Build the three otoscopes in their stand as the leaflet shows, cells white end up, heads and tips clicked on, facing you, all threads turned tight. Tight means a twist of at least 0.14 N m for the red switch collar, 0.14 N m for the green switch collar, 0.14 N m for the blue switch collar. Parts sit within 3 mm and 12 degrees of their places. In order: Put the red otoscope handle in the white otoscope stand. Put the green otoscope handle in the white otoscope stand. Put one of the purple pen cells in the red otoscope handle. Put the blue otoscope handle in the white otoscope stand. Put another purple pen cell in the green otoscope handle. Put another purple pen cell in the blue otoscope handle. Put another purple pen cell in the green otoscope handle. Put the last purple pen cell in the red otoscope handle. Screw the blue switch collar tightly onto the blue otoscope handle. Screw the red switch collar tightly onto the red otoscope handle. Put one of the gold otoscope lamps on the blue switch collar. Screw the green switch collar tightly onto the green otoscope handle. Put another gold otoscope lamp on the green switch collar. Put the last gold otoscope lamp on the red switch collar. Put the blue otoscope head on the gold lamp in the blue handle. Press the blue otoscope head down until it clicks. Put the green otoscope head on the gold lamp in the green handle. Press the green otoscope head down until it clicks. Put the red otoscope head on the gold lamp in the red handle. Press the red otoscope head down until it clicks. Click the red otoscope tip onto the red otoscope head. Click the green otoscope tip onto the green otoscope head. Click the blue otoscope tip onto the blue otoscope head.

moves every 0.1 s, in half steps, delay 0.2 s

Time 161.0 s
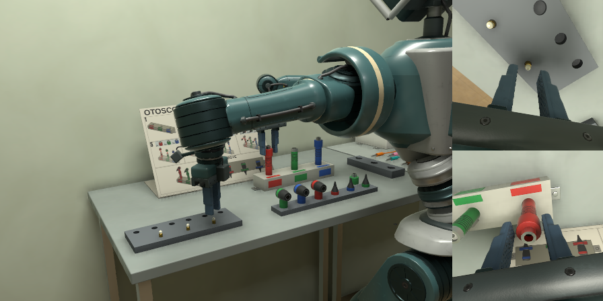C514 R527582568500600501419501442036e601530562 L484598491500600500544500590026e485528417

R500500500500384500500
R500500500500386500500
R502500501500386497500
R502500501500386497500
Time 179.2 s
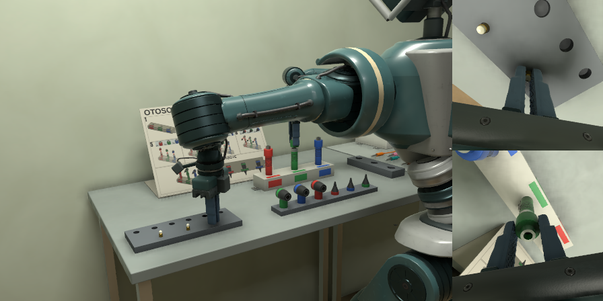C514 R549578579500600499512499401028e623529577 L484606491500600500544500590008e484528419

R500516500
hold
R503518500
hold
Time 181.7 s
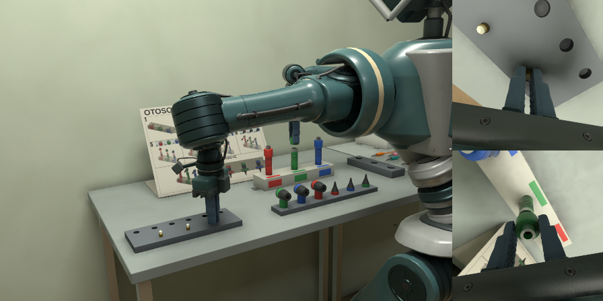C514 R549576578500600500512500401028e623528577 L484606491500600500544500590008e484528419

hold
hold
R499514502
R499524502499500502500
R500524500
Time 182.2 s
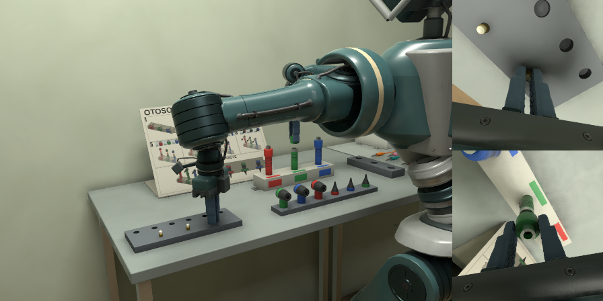C514 R549575579500600500512500401028e623527577 L484606491500600500544500590008e484528419

R500516500
R498512499
R498510499
R500512500
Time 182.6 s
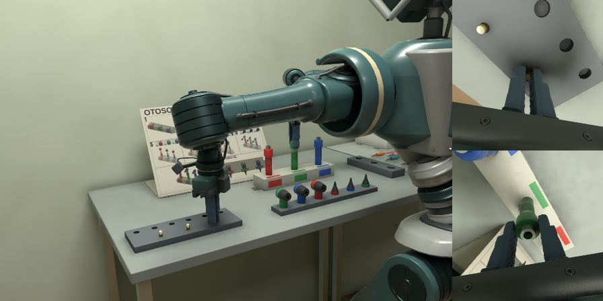C514 R549580579500600500512500401028e623529577 L484606491500600500544500590008e484528419

R500512500
hold
hold
R502508501500542500500
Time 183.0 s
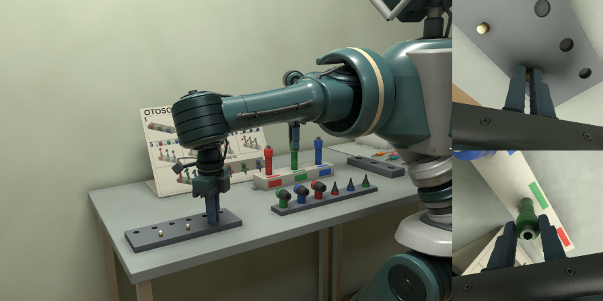C514 R548581579500600500512500401028e623530577 L484606491500600500544500590008e484528419

R500508503500582500500
R500508503500602500500
R502508501501604498500
R502506501501604498500
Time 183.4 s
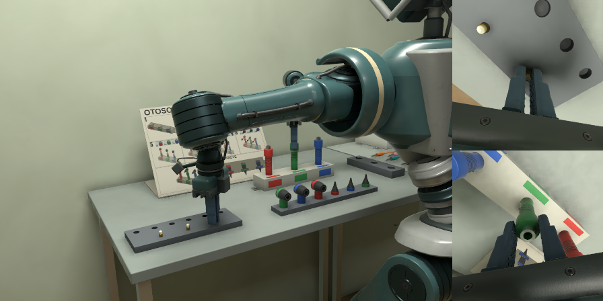C514 R548581579499600499476499403028e623531577 L484606491500600500544500590008e484528419

R502506501501606498500
R502506501501606498500
R502506501501606498500
R502506501500604500500
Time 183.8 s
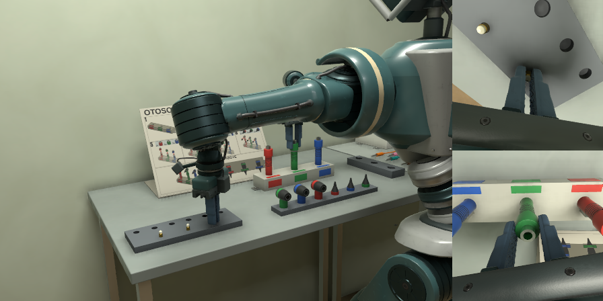C514 R548581579499600500416499446028e623532577 L484606491500600500544500590008e484528419

R503504500500604500500
R503504500498604499500
R503504500498604499500e495518496
R503504500498606499500
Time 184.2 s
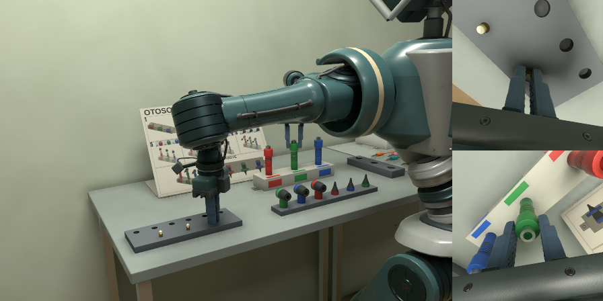C514 R548581579499600501402499517028e624533577 L484606491500600500544500590008e484528419

R503504500498604499500
R503502500498604499500
R501502498498598499500
R501502498498564499500
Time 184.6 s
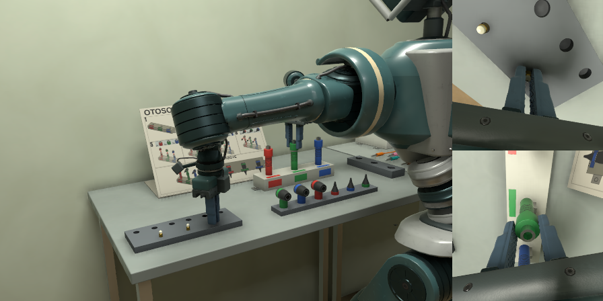C514 R549581579499600500440499580028e624535576 L484606491500600500544500590008e484528419

R501502498498524499500
R501502498498504499500
hold
R501502498498500499510
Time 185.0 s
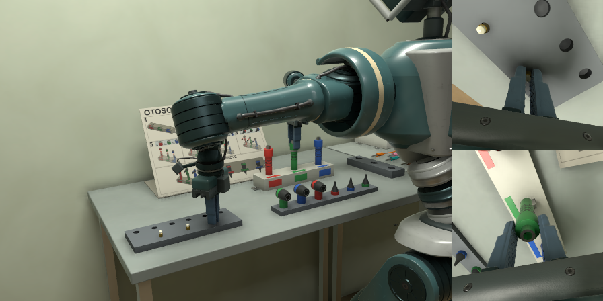C514 R549581579499600501473499596028e623536576 L484606491500600500544500590008e484528419

R501502498498500499508
hold
hold
R499500502500492500500
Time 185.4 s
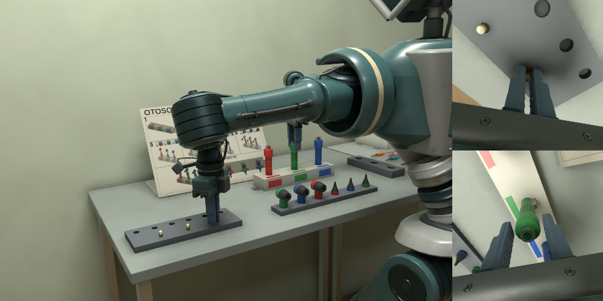C514 R549582579500600500474500596036e623537576 L484606491500600500544500590008e484528419

R499500502500454500500
R500500500500412500500
R500500500500390500500
R500500500500386500500
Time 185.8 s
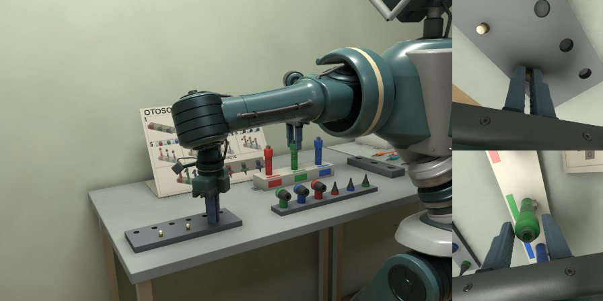C514 R549582579500600500453500588036e623536576 L484606491500600500544500590008e484528419

R500500500500386500500
R500500500500386500500
R500500500500384500500
R502500501500386500500
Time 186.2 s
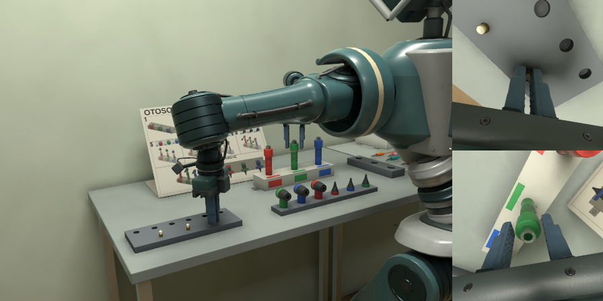C514 R549582579499600500407500536036e624534576 L484606491500600500544500590008e484528419

R502500501501386498500
R500500500500386500500
R498500499500386500500
R500500500500386500500
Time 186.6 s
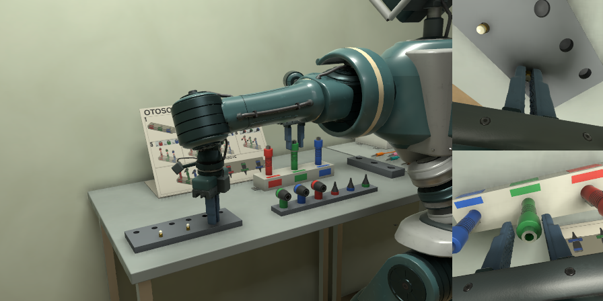C514 R549582579500600500416500446036e624532577 L484606491500600500544500590008e484528419

R500500500500386500500
R500500500500384500500
R500500500500384500500
R500500500500386500500
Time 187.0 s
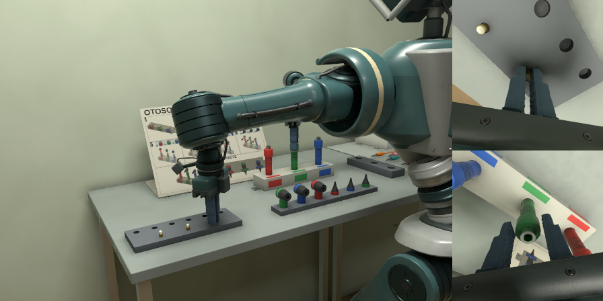C514 R549582579500600500473500404036e624531577 L484606491500600500544500590008e484528419

R500500500500386500500
R500500500500384500500
R500500500500386500500
R500500500501386498500
